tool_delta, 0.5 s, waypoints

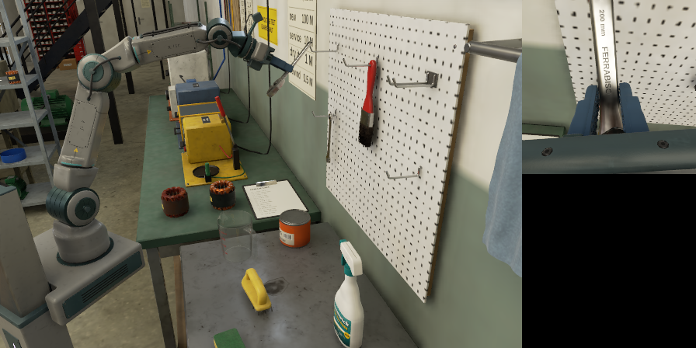R 67 233 1241, 84 50 20, 31 -14 -94, 21. Camera 861, -2 42 91, 100 5 0

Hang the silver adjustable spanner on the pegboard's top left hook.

R490499514500500500479
